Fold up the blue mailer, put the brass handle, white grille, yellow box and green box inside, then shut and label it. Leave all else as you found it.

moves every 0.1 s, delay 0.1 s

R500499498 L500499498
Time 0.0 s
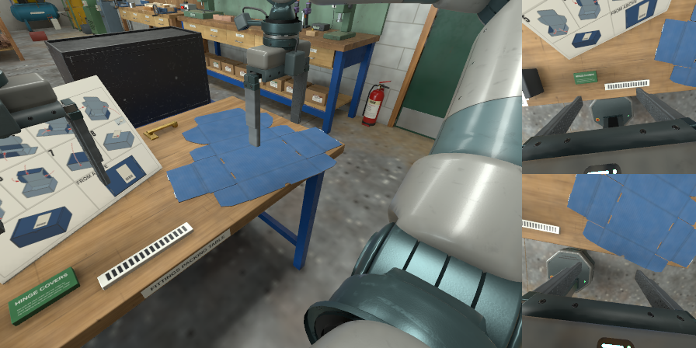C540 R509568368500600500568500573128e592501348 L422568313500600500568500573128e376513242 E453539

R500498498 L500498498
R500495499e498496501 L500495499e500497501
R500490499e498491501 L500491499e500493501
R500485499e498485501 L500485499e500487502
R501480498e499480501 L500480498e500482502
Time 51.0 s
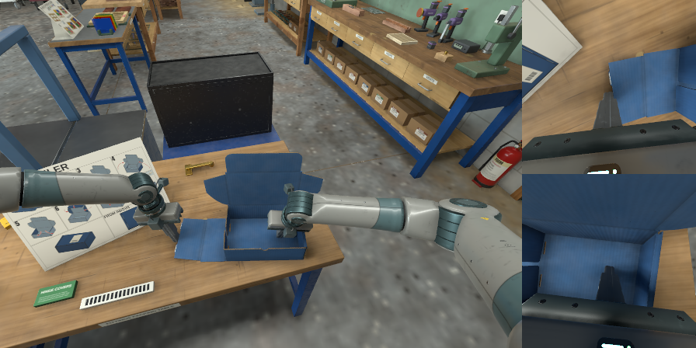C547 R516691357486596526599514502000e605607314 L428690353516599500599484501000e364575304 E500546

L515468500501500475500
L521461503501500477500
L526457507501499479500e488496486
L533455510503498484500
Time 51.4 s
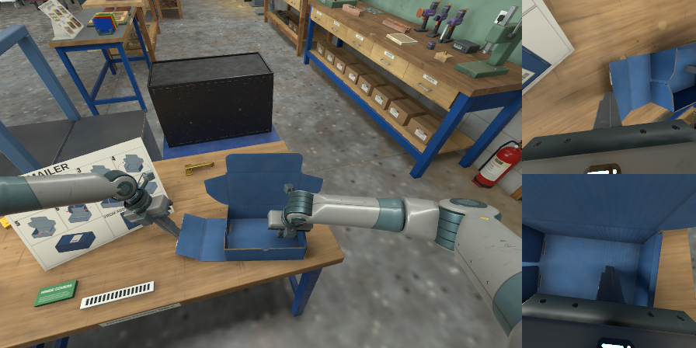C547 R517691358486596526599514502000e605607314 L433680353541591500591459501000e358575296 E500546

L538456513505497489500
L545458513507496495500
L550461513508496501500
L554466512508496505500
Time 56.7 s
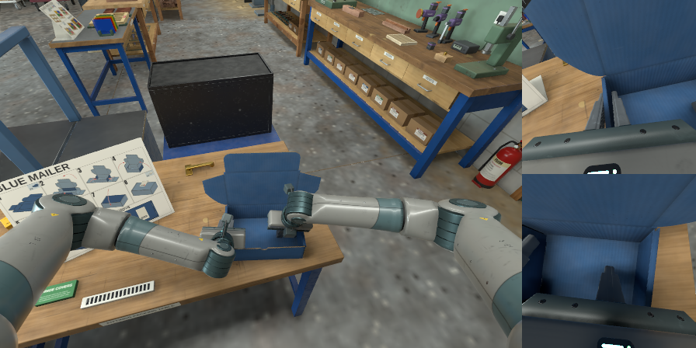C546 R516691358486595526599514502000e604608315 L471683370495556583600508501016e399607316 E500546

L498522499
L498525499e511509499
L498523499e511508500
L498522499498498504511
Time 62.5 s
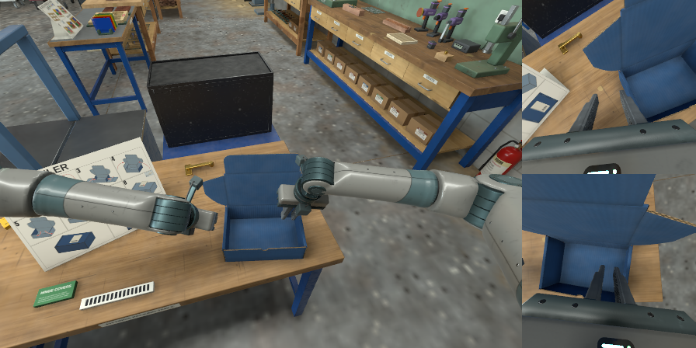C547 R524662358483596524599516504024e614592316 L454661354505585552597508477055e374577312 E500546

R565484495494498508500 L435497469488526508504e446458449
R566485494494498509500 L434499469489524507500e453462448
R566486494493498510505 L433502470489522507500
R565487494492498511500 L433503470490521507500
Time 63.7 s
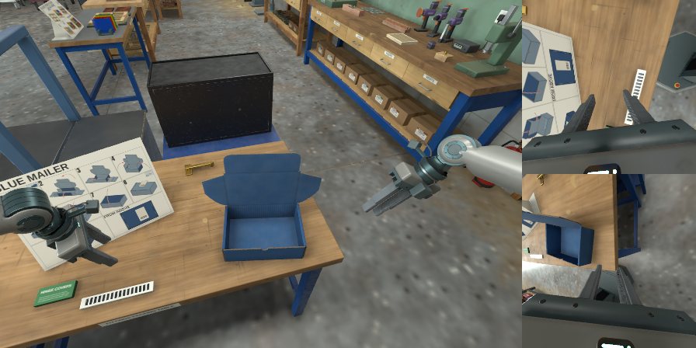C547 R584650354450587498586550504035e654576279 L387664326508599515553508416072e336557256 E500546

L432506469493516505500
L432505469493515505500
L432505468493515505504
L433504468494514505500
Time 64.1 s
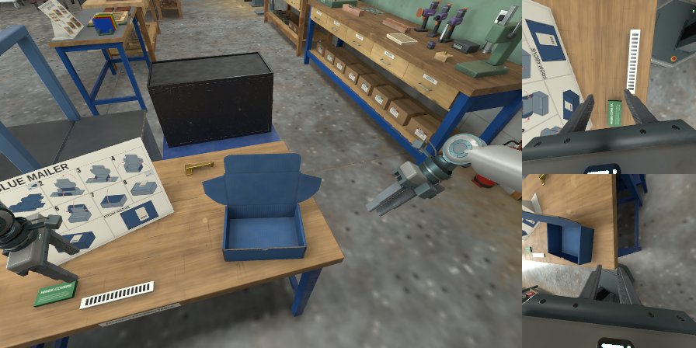C547 R584649354450586498586550504035e655576279 L368666317505600507540504408076e335557246 E500546

L437503469494513505500
L454502477496509504500
hold
L490500494
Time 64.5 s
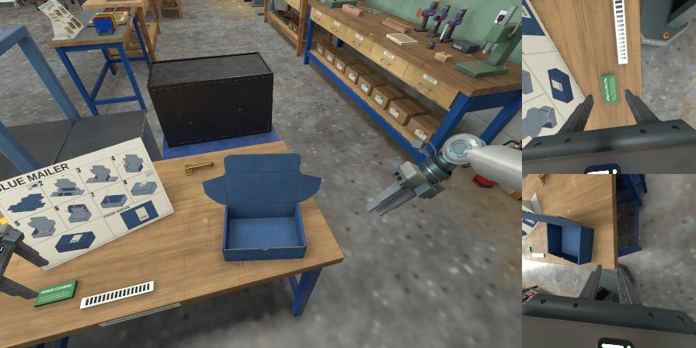C547 R584649354450587498586550504035e655576280 L349667308501600501527500404076e334558235 E500546

L497499498
hold
hold
hold
hold
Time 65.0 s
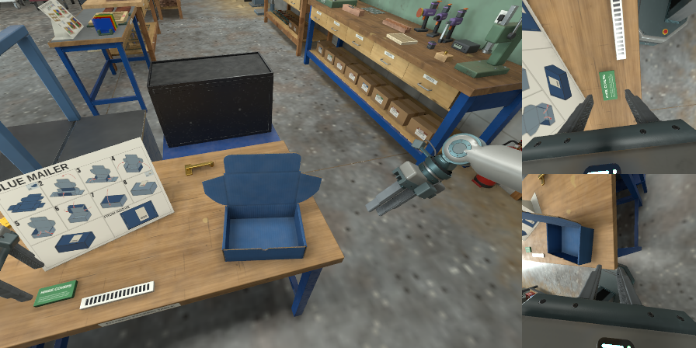C547 R584649354450587498586550504035e655576280 L348667308500600500527500404076e334558235 E500546

R501500498
hold
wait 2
L502517500
L503535500
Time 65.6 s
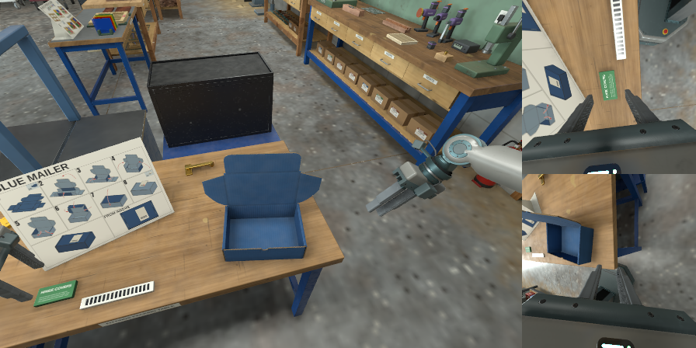C547 R585650354450587498586550504035e655576279 L348667308500600500527500404076e334558235 E500546

L503548500
L501551499
L501543499
L501534498
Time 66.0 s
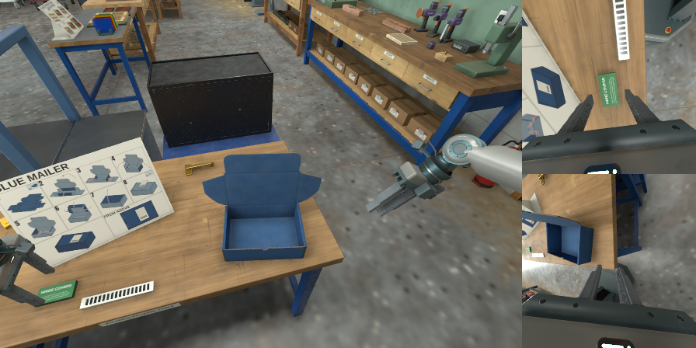C547 R585650354450587498587550504035e655576279 L349682308500600500527500404076e335560246 E500546

L501525498
L501519498
L500512499
R501499499
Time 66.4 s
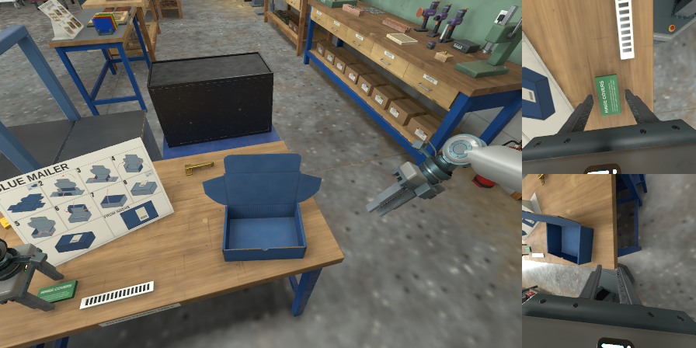C547 R585650354450587498587550504035e655576279 L349691308500600500527500404076e336562251 E500546

hold
L501499499500500500484
L501499499
hold
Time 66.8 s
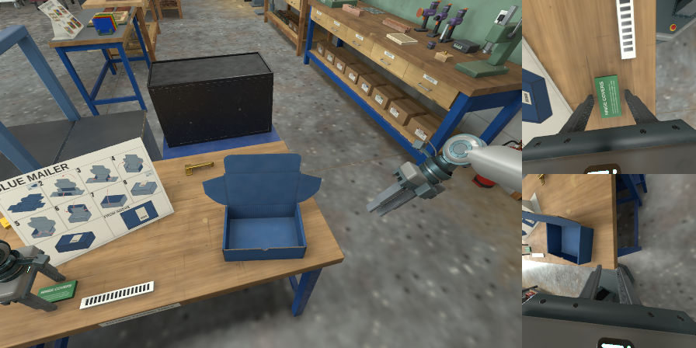C547 R585650354450587498586550504035e655576279 L349692308500600500527500404060e336562251 E500546

hold
L500499499500500500482
hold
hold
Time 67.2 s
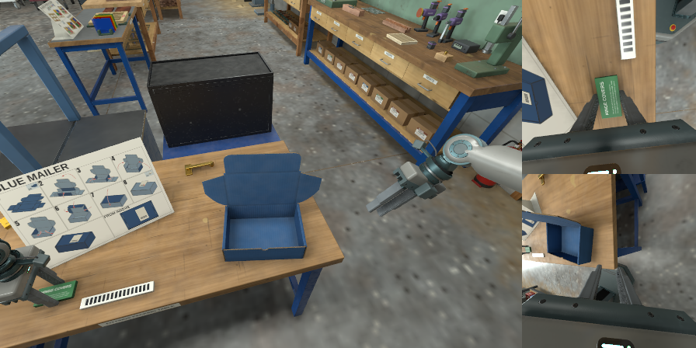C547 R585650354450587498586550504035e655576279 L349692308500600500527500404048e336562251 E500546

hold
L501499499500500500490
L501498499500500500490
L501495499500500500490
L500477500
L500457500
L500441499
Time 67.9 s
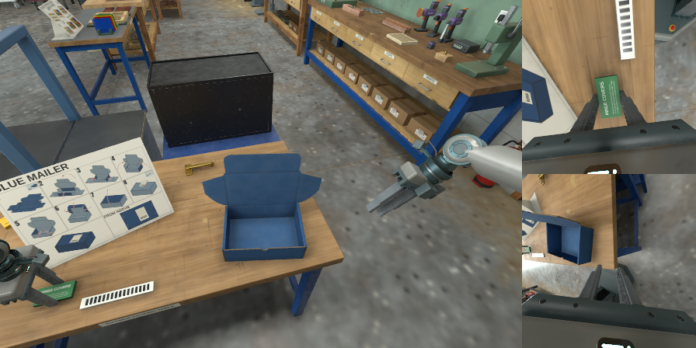C547 R585650353450587498586550504035e655576279 L349688308500600500527500404048e335560247 E500546

L501438498
L501453498
hold
L500489499
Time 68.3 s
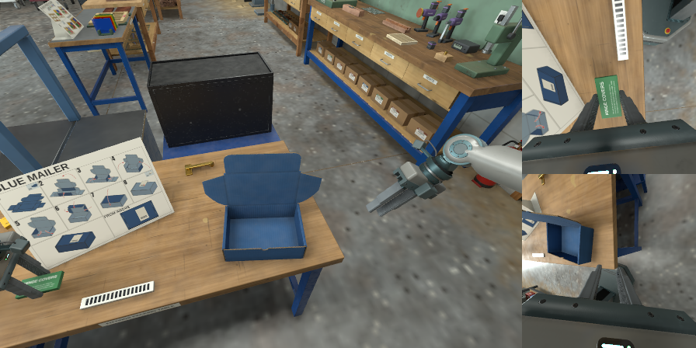C547 R585650354450587498586550504035e655576280 L349671308500600500527500404048e334558238 E500546

hold
hold
hold
hold
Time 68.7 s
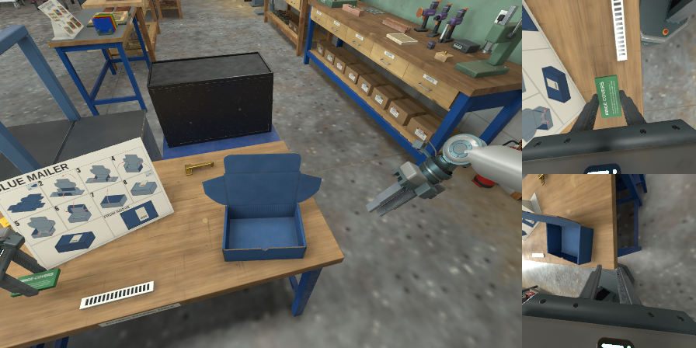C547 R585650354450587498586550504035e655576279 L349670308500600500527500404048e334558237 E500546

hold
hold
L501498499
hold
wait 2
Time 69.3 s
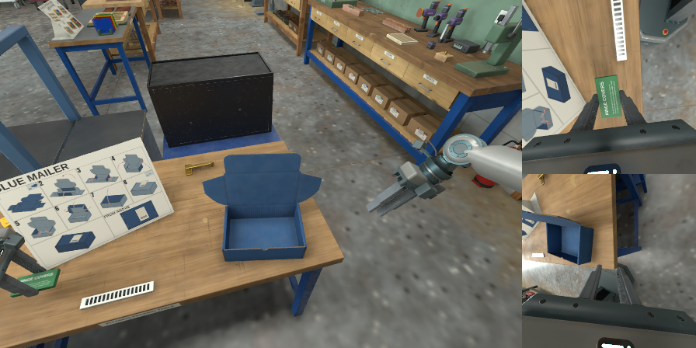C547 R585650354450587498586550504035e655576279 L349670308500600500527500404048e334558237 E500546

hold
L522497506500495500500
L543495513500490500500
L560494519500487501500
L567493522500485500500
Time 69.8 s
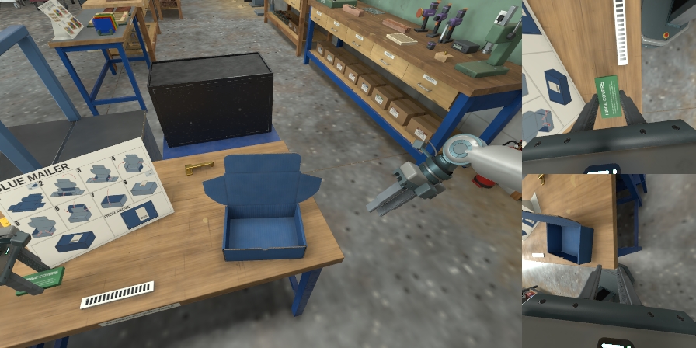C547 R585649354450587498587550504035e655576279 L354669310500600500531500405048e334558240 E500546

L569493522500484500500
L570493522500483499500
L569494521500483499500
L569494521500483499500
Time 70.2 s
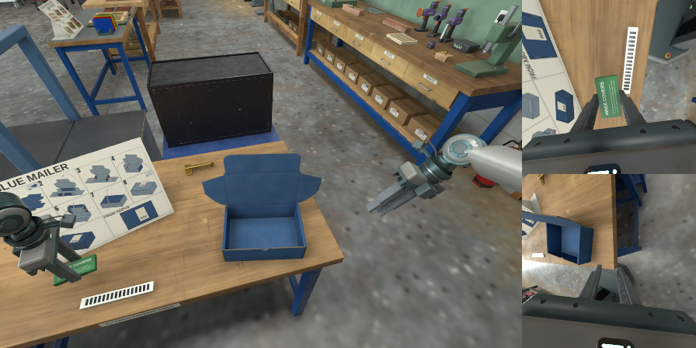C547 R585650354450587498586550504035e655576279 L375667317500600500547500412048e336559253 E500546

L569494521500482500500e521504562
L569494522500482500500
L570494522500482500500
L569494522500482499500
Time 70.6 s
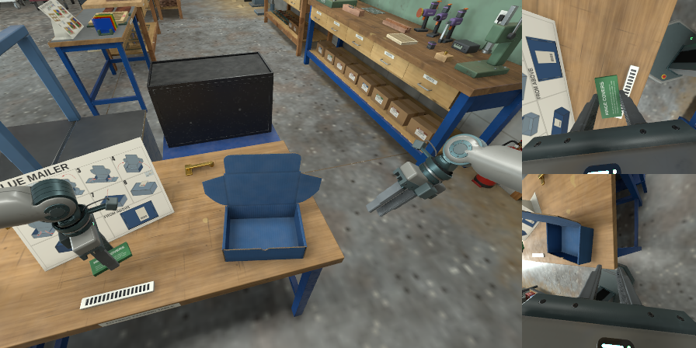C547 R585650354450587498587550504035e655576279 L400666325500600500565500424048e344561277 E500546

L569495521501481499500
L569495521501481499500e541510560
L569495521500480500500e543508559
L569495522500480500500e548509558
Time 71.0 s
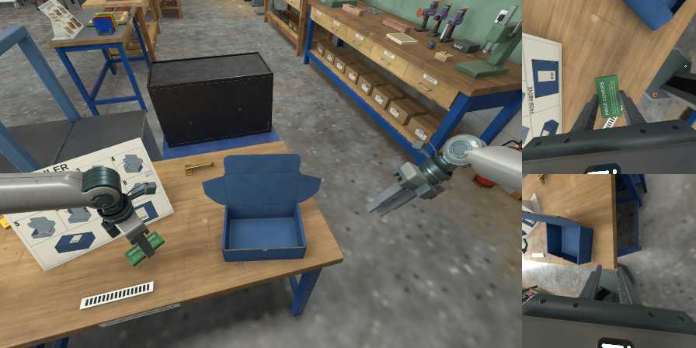C547 R585650353450587498586550504035e655576279 L419665332500600500578500437048e352564291 E500546

L569496522500480500500e550510554
L569497522500480499500e552510550
L569496522501479499500
L568497522501479499500
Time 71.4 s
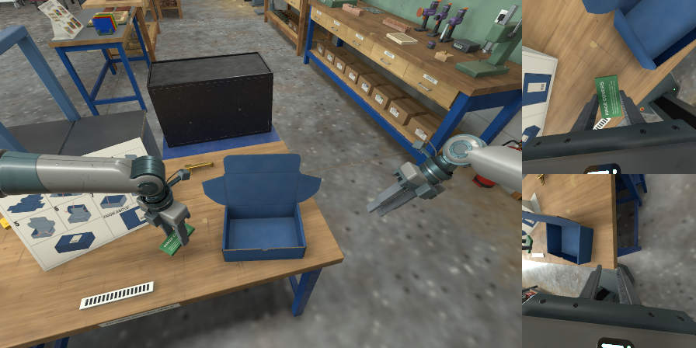C547 R585650353450587498586550504035e654576279 L444663340500600500591500459048e371567312 E500546

L569497521501478499500
L568498521500478500500
L569498521500478500500e564511534
L566501522500478500500e564509530
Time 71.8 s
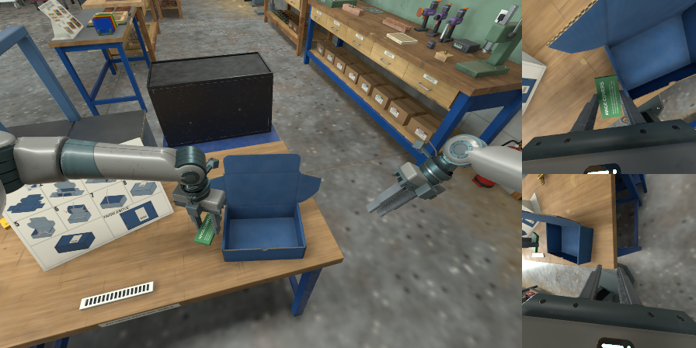C547 R584650353450587498586550504035e654576278 L466663348500600500598500482048e390572325 E500546

L556510523501481499500
L542524523501486499500
L525541520501491499500
L511554516
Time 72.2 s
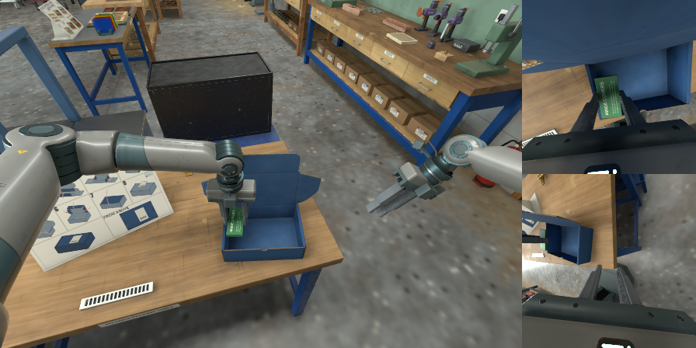C547 R584650353450586498586550504035e654576278 L483667355500600499600500502048e406577330 E500546

L502557511
L499552506e515529496
L497541503e511523496
L498530501
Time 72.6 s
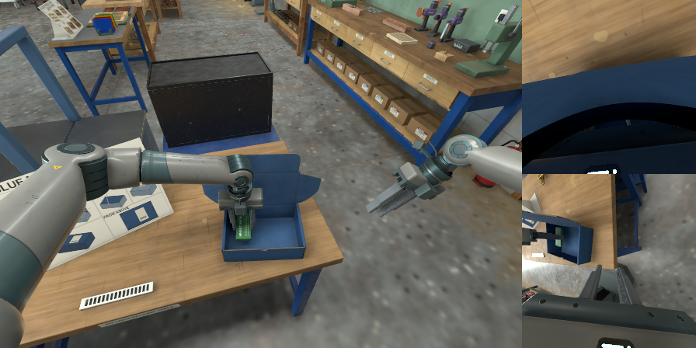C547 R584650353450587498586550504035e654576278 L485685359500600499600500505048e412587329 E500546

L498518499
L498509499501500500514
hold
hold
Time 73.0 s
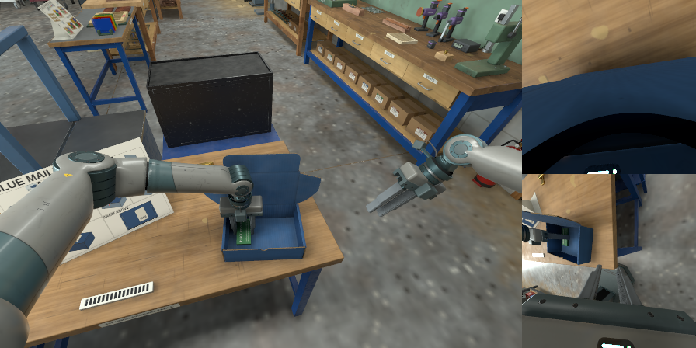C547 R584650353450586498586550504035e654575278 L485691359500600500600500505062e412590329 E500546

hold
L499496499
L499482498
L499465497
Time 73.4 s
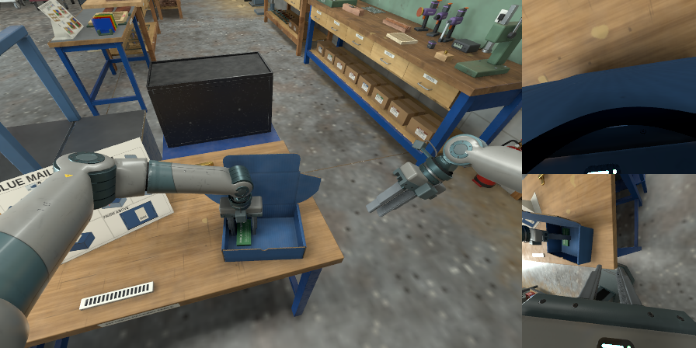C547 R584650353450586498586550504035e654576278 L485689359500600500600500505062e412589329 E500546

L499450493
L499441488e489466507
L495439483
L487442482499500500497
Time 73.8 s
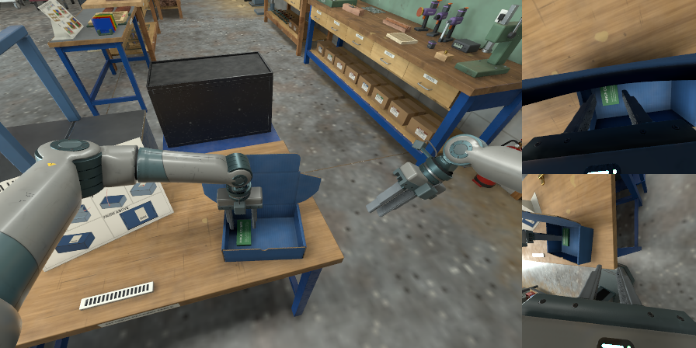C547 R584650353450586498586550504035e654576278 L485673357500600501600500505062e407579330 E500546

L470454482
L452467485
L440477489e449481480
L433484494500500500495e446483475
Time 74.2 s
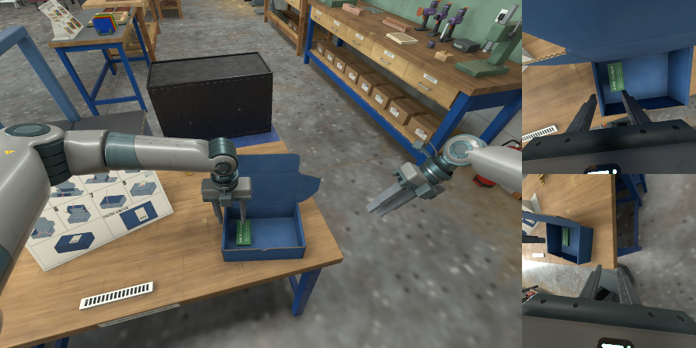C547 R584650353450586498586550504035e654576278 L475661352500600500600500505059e398573328 E500546

L432488501e449485473
L432492508500500501497e453489472
L434496516e460491474
L435501523499500501496e466494476
